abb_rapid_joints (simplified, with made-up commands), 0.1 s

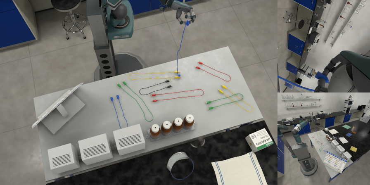R joints 44 -10 97 13 -77, 440 -404 678, 15 -95 -27, 99 13 7, 2, tips 20 34 106, 19 57 108, 7 45 61. Torso joints 661. Base. Camera 134 -1345 1943, 1 41 -91, 100 -8 -3
MoveAbsJ [43.7,-10.3,97.2,13.2,-77.4], v10, fine, tool0;
g_MoveTo 2.2;
Set_thumb [19.6,34.1,106.0];
Set_index [18.8,57.2,107.7];
Set_middle [6.6,45.4,61.5];
Set_torso [661.4];
Set_base [0.0,0.0,0.0];

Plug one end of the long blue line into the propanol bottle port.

MoveAbsJ [49.2,-9.4,100.6,8.7,-77.5], v300, fine, tool0;
g_MoveTo 0.3;
Set_thumb [20.4,49.2,97.5];
Set_index [20.7,44.1,99.7];
Set_middle [6.6,45.4,61.3];
